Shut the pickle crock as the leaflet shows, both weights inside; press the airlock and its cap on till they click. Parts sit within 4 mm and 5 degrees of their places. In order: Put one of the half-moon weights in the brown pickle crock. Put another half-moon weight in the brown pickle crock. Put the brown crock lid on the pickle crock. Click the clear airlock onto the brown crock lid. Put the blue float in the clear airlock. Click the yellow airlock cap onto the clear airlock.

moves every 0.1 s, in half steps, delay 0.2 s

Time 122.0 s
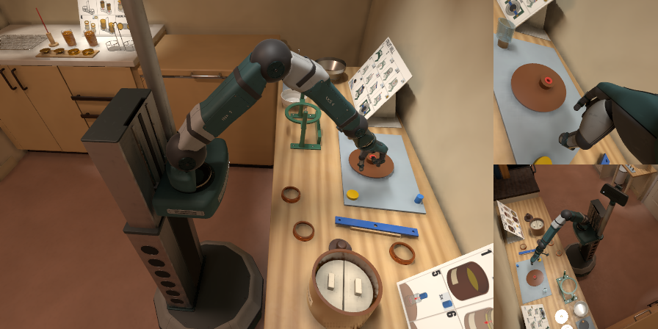C544 R606688442501600495596500527036t515512624i515582625m506543574e512579419

R547524590506496499500t500498500i500502500
R541524576506496499500
R530522560t500498500i500501500
R522520540503498499500
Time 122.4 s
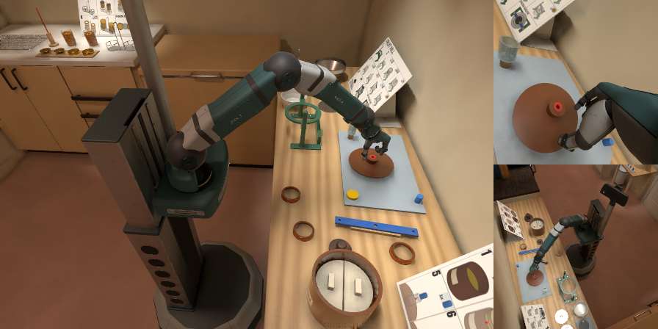C544 R615693460500600499595500531039t515510624i515584625m506543574e519590427

R511514524
R503508509
hold
R500498500500500500500
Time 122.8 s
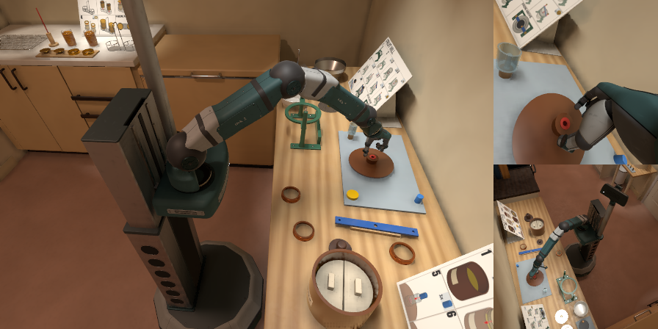C544 R618696466500600500595500532040t516509624i515584625m506543574e522596430

hold
hold
hold
R501512498t500504500i500497500
R502524497t500508500i500492500m500500498
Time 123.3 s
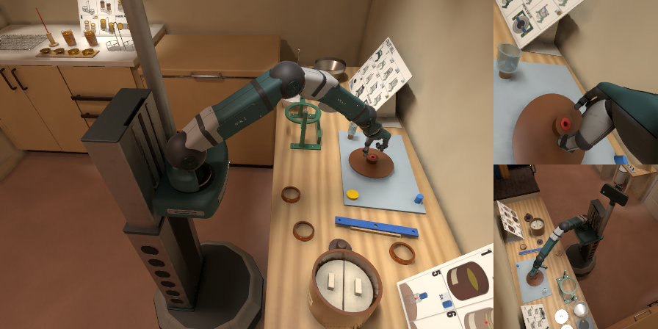C544 R618696466500600500595500532040t516509624i515584625m506543574e522596430

R502530497t500504500i500496500m500500499
R501528498t500510500i500491500m500500497
R500526500t500499500i500502500m500500501
R500522500
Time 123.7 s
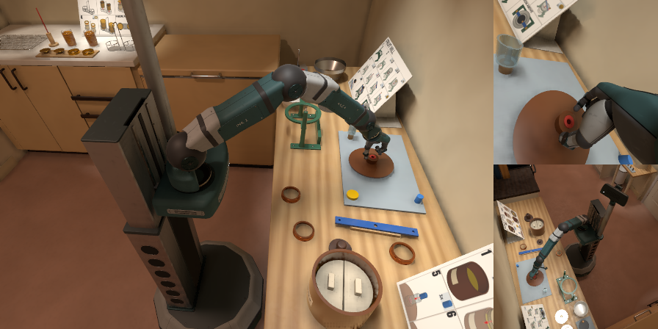C544 R619701466500600500595500532031t515515624i515578625m506544573e523599430

R500514500
hold
hold
Rt500505500i500495500
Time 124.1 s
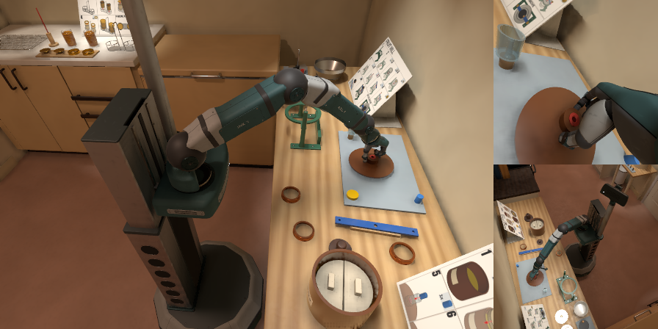C544 R619704466500600500595500532034t515513624i515580625m506543574e524601431

hold
hold
Rt500504500i500496500
Rt500503500i500496500
Rt500503500i500496500
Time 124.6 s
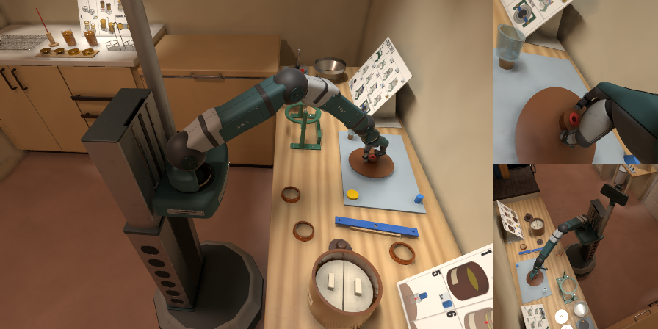C544 R619704466500600500595500532026t516518624i515574625m506544574e524601431

hold
Rt500513498i501487498m500500498
Rt501523495i502478495m500500497
Rt502526493i503475493m500500497
Rt502527493i503474492m500500497
Rm500500497
Rm500500497
Rm500500497
hold
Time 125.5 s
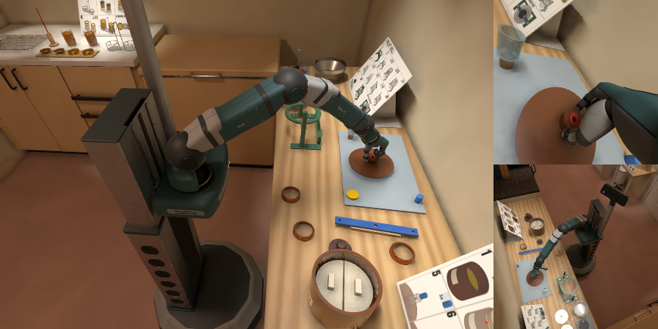C544 R618704466500600500595500532023t515520624i514572625m506544569e524601431

Rm500500497
hold
Rm500500497
R502498497
hold
Rm500501499
hold
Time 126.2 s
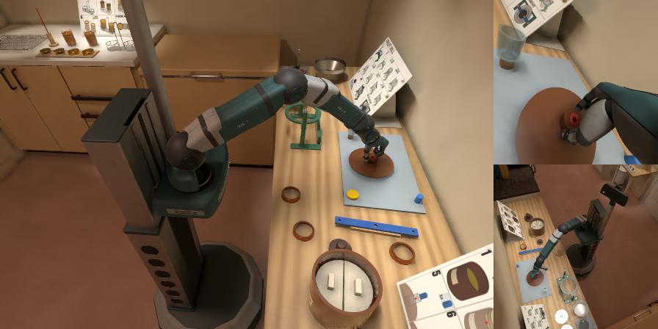C544 R619704466500600500595500532023t515520624i514572625m506544563e524601431

hold
R499488497
R499476494
R491464477501502498500
R478460457501506498500
R467454433500510500500
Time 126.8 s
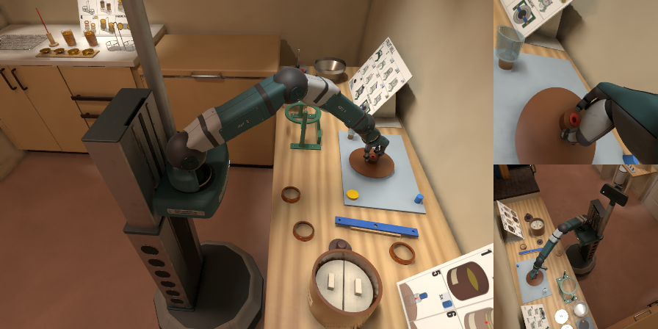C544 R619702465500600500595500531023t515520624i514572625m506545563e523598429

R460456417499512502500
R458458406499514502500
R454462402500514500500
R453462399500516500500
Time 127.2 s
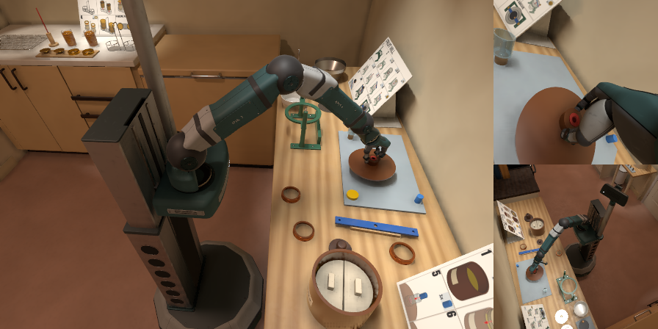C544 R611694451500600500597500524023t515520624i514572625m506545563e517585422

R452462398499516502500
R453464396499516502500
R451464395499518502500
R451466395499520502500
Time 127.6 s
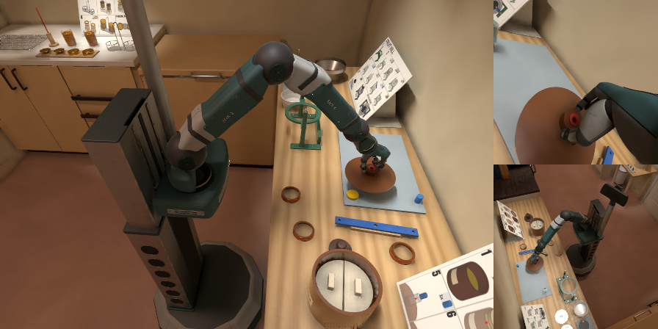C544 R602687430501600500599499513023t515520624i514572625m506545563e508573413

R452466393499520502500
R452466393499520502500
R452466393499520502500
R452468393499522502500
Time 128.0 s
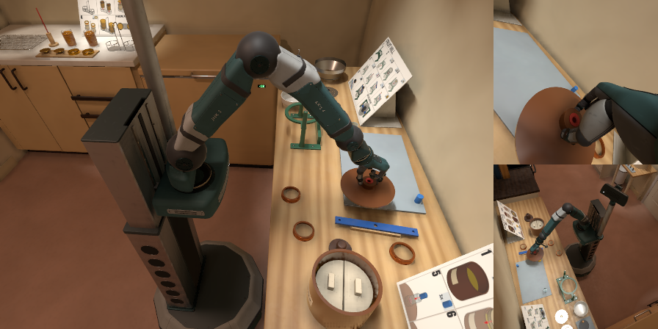C544 R592681409500600500600500499023t515520624i514572625m506545563e498565405

R452468393500522500500
R452468393500524500500
R450468392499524502500
R450470392499524502500
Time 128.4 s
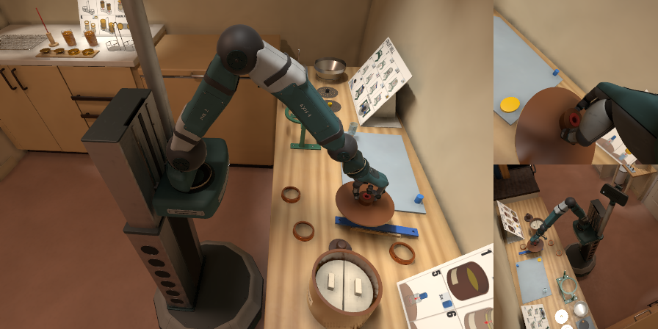C544 R582675388501600500599499483023t515520624i514572625m506545563e489560399

R451470390499524502500
R449472391499526502500
R450472392500526500500t501527492
R456476403500522500500
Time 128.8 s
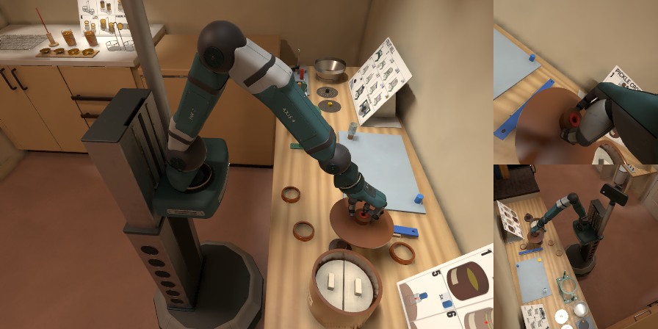C544 R572669366500600500594500466023t515520624i514572625m506545563e481557394

R461480416497518501500
R470488436499514502500
R478492453500510500500
R488496474
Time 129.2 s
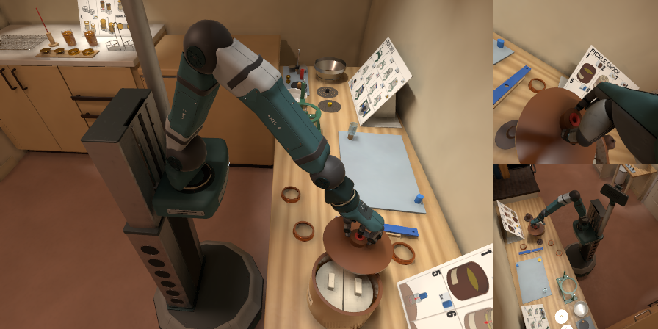C544 R563665349500600500588500452023t515521624i514572625m506545563e477556391

R495496490
R498496496500500500500
hold
hold
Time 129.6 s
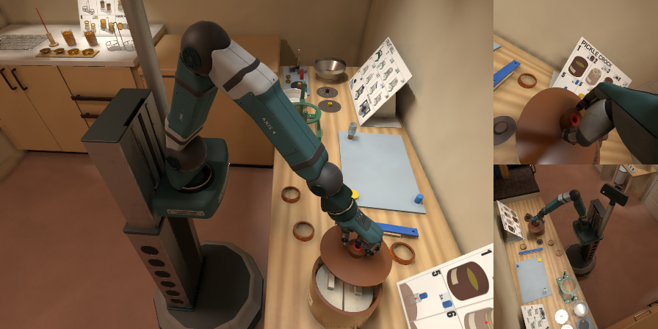C544 R562665344500600500586500449023t515521624i514572625m506545563e477556390

hold
hold
hold
hold
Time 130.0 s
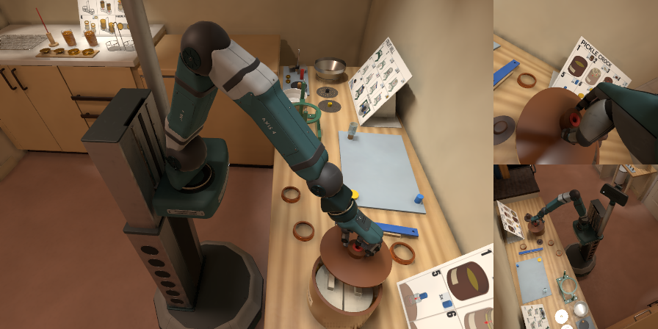C544 R561665344500600500586500449023t515521624i514572625m506545563e477556390

R497496501
hold
R497496501
hold
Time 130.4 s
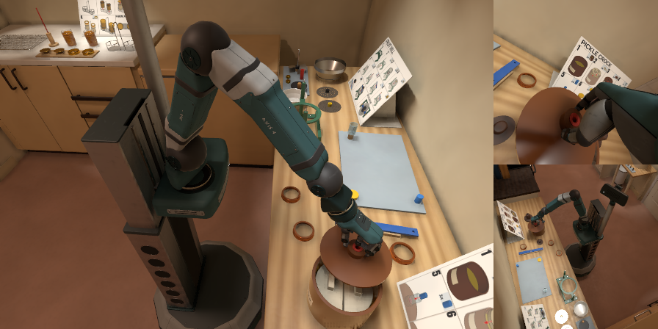C544 R561665344500600500586500449023t515521624i514572625m506545563e476556390

hold
R490498482500504500500
R482502465500508500500
R477506454500512500500
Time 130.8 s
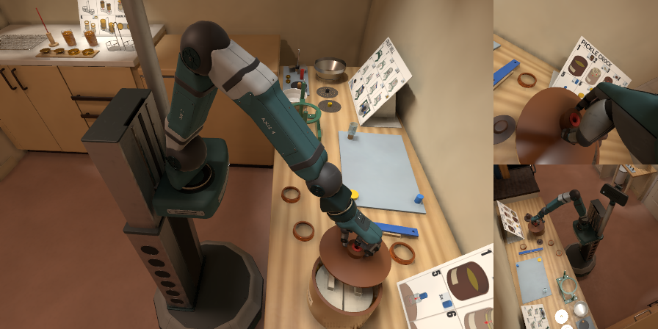C544 R561665344500600500586500449023t515521624i514572625m506545563e476556390

R476508452500512500500
R478514457500510500500
R480520464498508499500
R487528480
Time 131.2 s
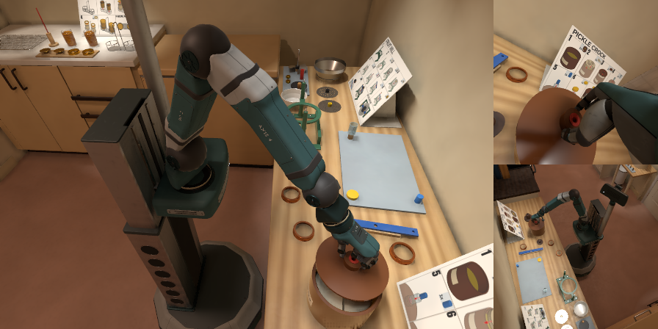C544 R557668335500600500581500442023t515521624i514572625m506545563e477557386

R494530491
R498518499
R498504499500500500500
hold
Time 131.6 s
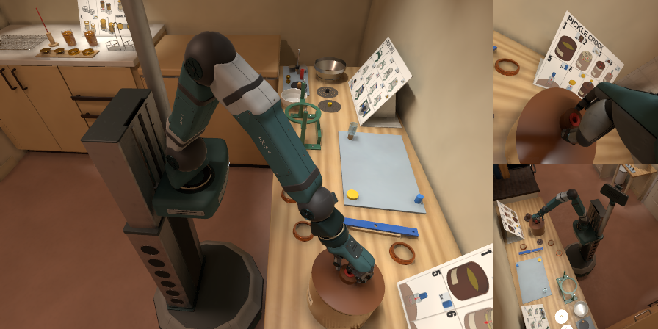C544 R555674331500600500580500440023t515521624i514572625m506545563e480559383

hold
Rt500526493i505473492
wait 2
R500496500
hold
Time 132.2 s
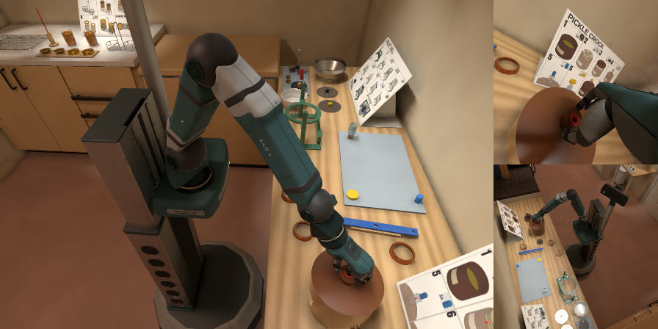C544 R555674331500600500580500439023t515521624i516572625m506545563e480559383

hold
hold
R500496500500500500500
Rt502526493i502474492
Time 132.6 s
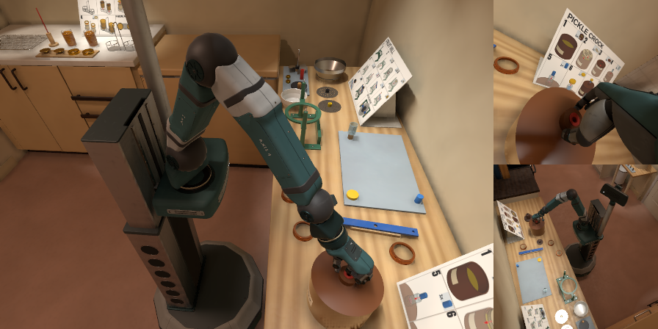C544 R555674331500600500579500439023t514521624i516572625m506545563e480559383

hold
Rt503527493
R499500502t503519496i502481495
R499502502t501506499i501494499
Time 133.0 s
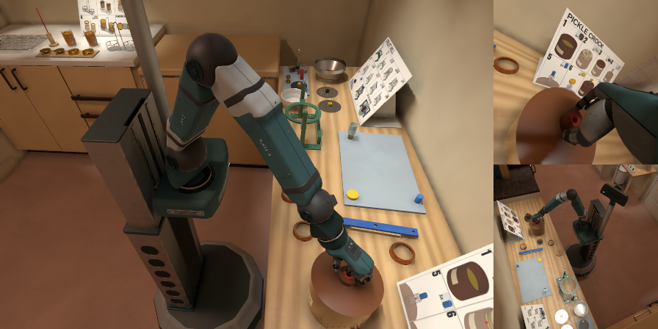C544 R555674331500600500579500439023t513521624i515572625m506545563e480559383

R501502503t500499500i501501500
Rt500497500i501503500
Rt500494500i500505500m500500501
Rt502490500i500509500m500499505
Rt502493500i499507500m500498507
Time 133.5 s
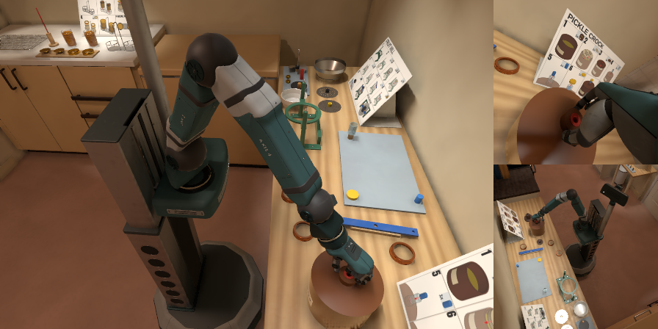C544 R555674331500600500580500439027t512518624i516575625m506545563e480559383

Rt502497500i499504500m500499507
Rm500500506
Rm500501504
hold
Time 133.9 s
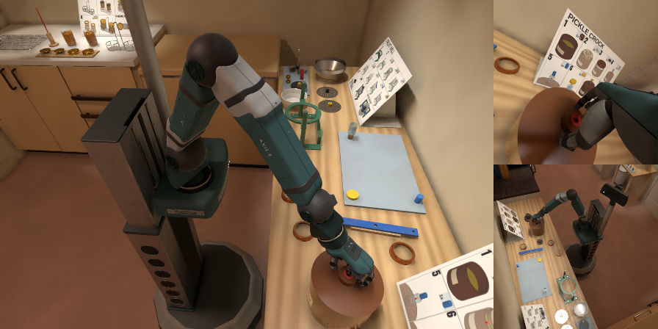C544 R555674331500600500580500439037t514511624i515582625m506543570e480559383

Rm500500502
Rm500500501
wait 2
R500478500
R501458506500498500500
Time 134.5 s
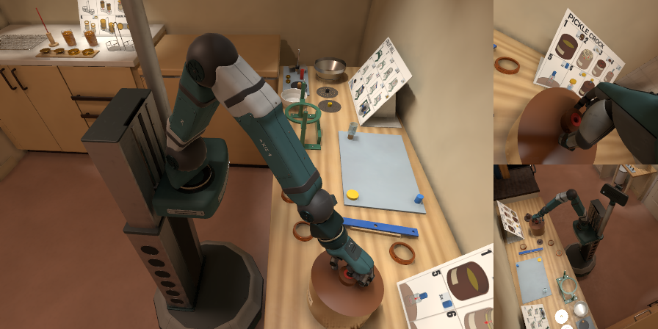C544 R555674331500600500580500439037t515512624i515582625m506543574e480559383

R508452531500492500500
R518462561500486500500
R528480587500480500500
R534496603500476500500
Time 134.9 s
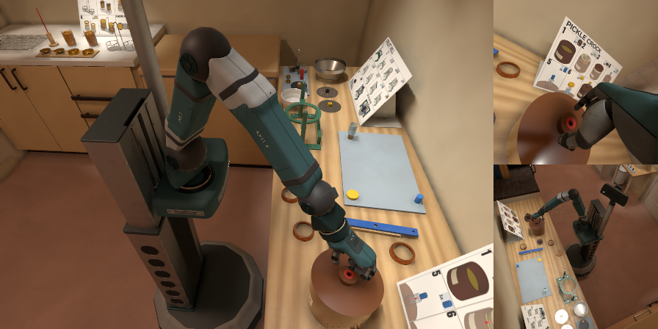C544 R556667335500600500582500442037t515512624i515582625m506543574e475556389

R536506611502474501500
R536508614502474501500t500501500i500499500
R535510615501474498500
R535510615501474498500
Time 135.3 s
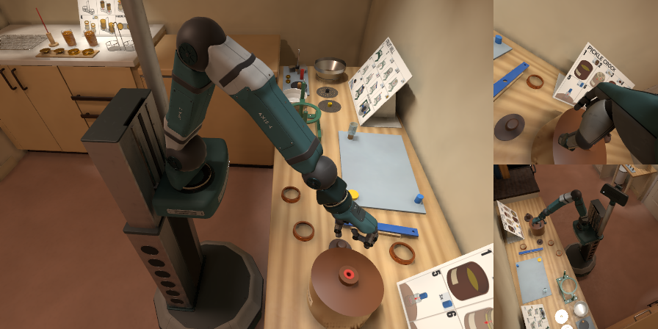C544 R562666356500600499590500457037t515512624i515582625m506543574e475555395

R535512615503474499500
R535512615502474501500
R537512616500474500500
R534512617501474498500
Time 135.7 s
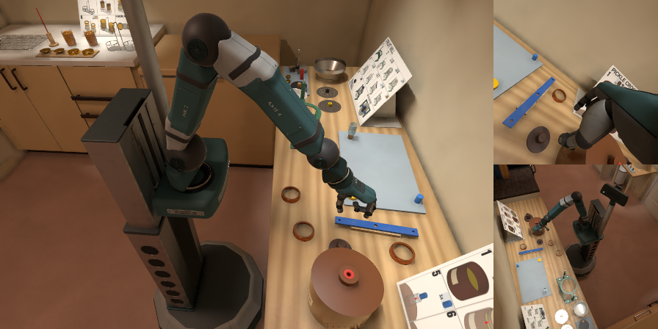C544 R569668378500600500597500475036t515512624i515582625m506543574e478555399

R534512617501474498500
R534514617502474501500
R534514617502476501500
R534514617501476498500
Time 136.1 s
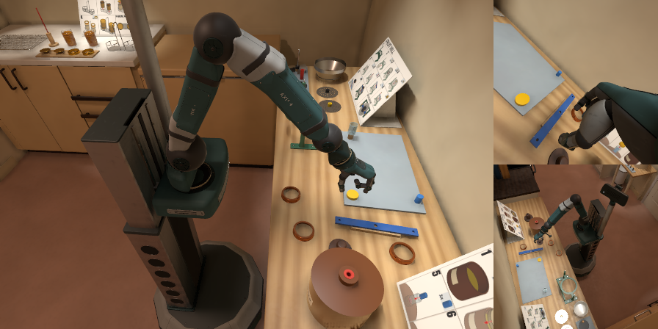C544 R576670401500600499600500494036t515512624i515582625m506543574e484557404

R534514617501476498500
R533514616501478498500t500501500i500499500
R533516616503478499500
R533516616501480498500
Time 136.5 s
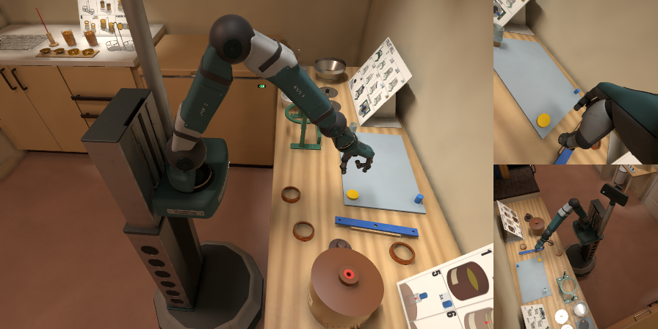C544 R583673424500600499599500512035t515512624i515581625m506543574e491561411

R534516614501480498500
R532514613500482500500
R532516613502482501500
R531516615501482498500
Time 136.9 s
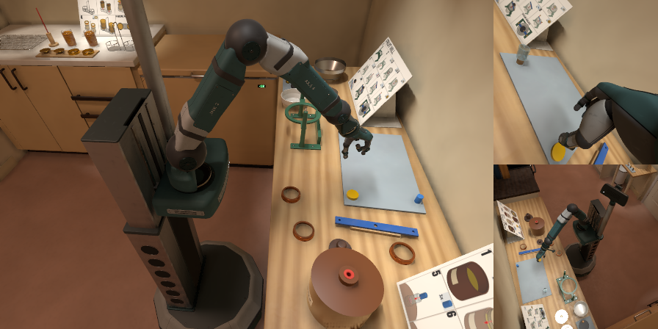C544 R590676447500600500596500526034t515513624i515581625m506543574e499567420

R532516613501484498500
R532516613501484498500
R532518613501486498500
R532518613501486498500
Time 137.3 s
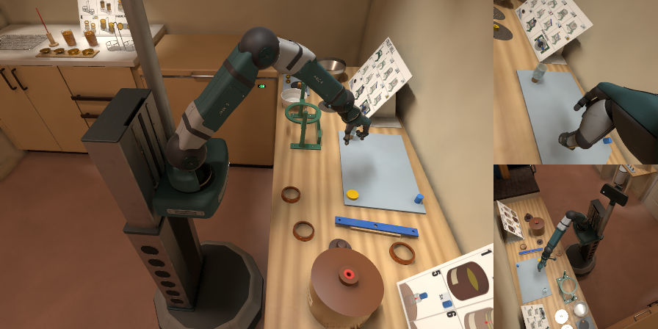C544 R596679470500600500592500538034t515513624i515581625m506543574e506576430

R531518610501486498500
R532520606501488498500
R527520595501490498500
R524518582501492498500
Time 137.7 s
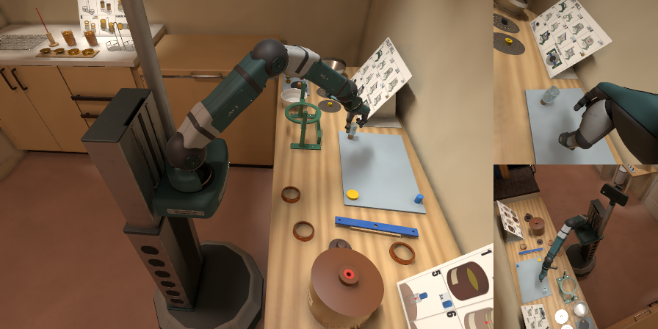C544 R603683493500600500588500548034t515513624i515581625m506543574e512589440

R516514560501494498500
R510512540501496498500
R506508520
hold
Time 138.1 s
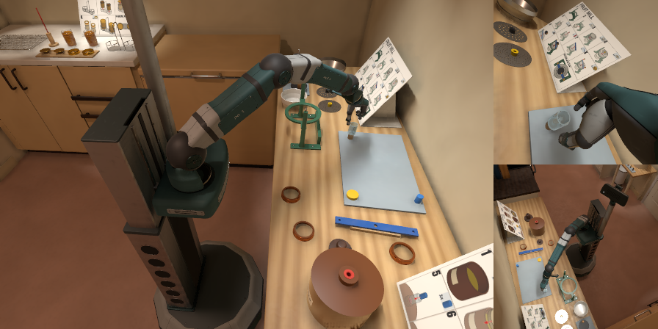C544 R607686508500600500585500553034t515513624i515581625m506543574e516600447

hold
R500498500500500500500
hold
hold
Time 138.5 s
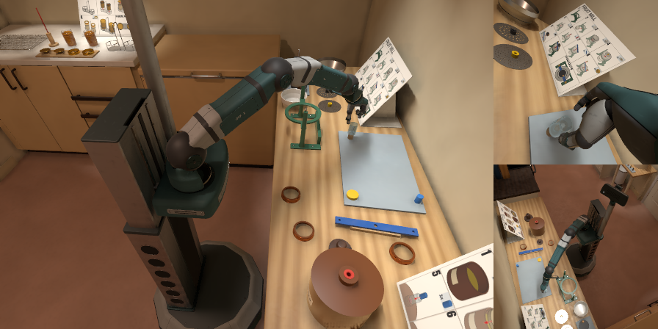C544 R608687509500600500585500553034t515513624i515581625m506543574e516601447

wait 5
R504512498t500502500i500498500
R508526495t501506500i501493500m500500498
R507534497t500502500i500498500m500500501
R503532499t500506499i500494499m500500499
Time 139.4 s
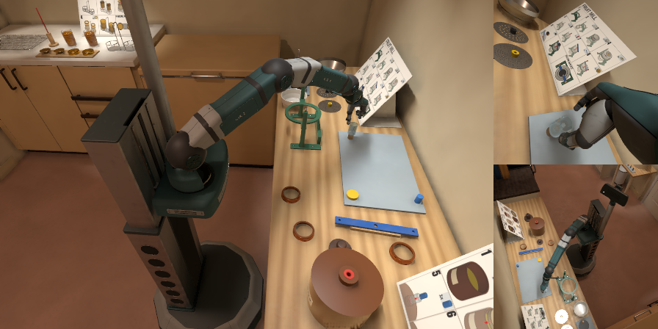C544 R609689509500600500585500553032t515515624i515579625m506544574e517603448

R498530499t500501500i500498500m500500501
R498526499t500505499i500493499m500500499
R500516500t500499500i500501500m500500501
Ri500502500
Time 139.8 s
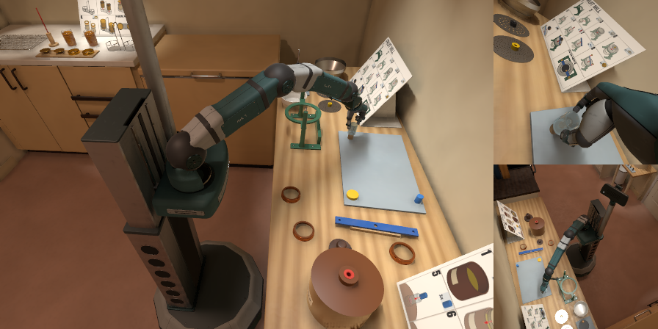C544 R609696509500600500585500553025t515519624i515574625m506543574e518606448

Rt500498501
Rt500504501i500496501
Ri500496500
Rt500505500i500495500
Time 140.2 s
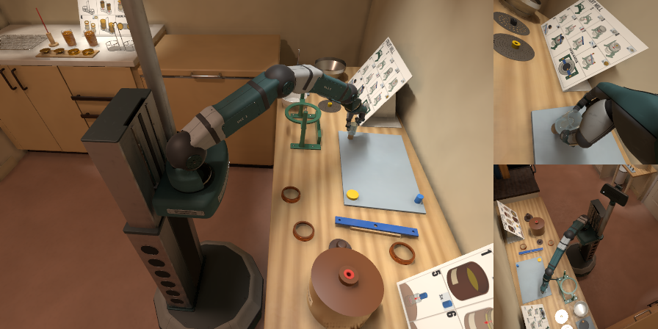C544 R609696509500600500585500553026t515518624i515575625m506543574e518607448

Rt500505500i500494500
Rt500505500
Rt500503499i500497499
Rt500508498i501493498m500500498
Rt501513497i502488497m500500497
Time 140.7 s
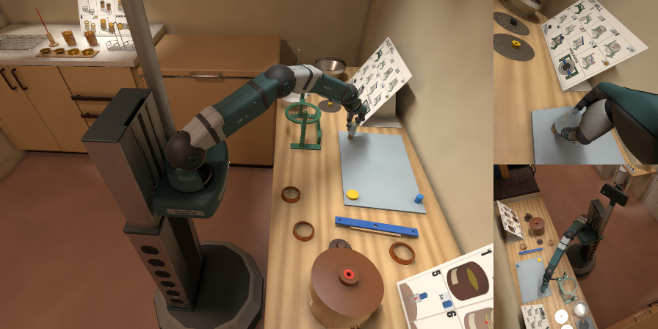C544 R609696509500600500585500553019t515523625i515570626m506543574e518607448

Rt501513497
Rt501514497i501487497m500500497
Rm500500497
Rt501513497m500500497
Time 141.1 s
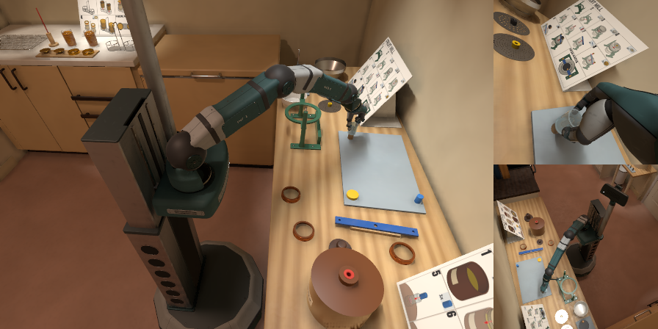C544 R609696509500600500585500553018t515524624i516570625m506544572e518607448

Rm500500497
R500498500
R500488500m500500497
R499476497
